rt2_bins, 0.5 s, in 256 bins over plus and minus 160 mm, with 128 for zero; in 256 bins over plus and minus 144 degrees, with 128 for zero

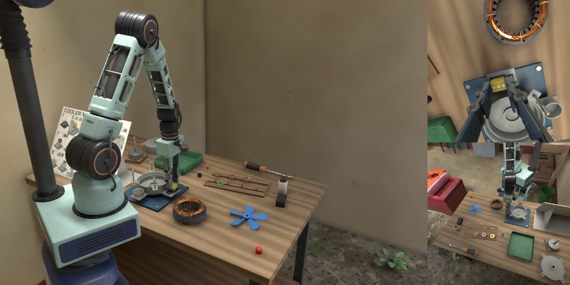R 356 193 78, 0 0 -100, -91 -41 0, 27. Base. Camera -184 -870 742, 52 76 -39, 82 -57 0

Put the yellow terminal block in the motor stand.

0 127 128 123 128 128 128 216 128 128 128
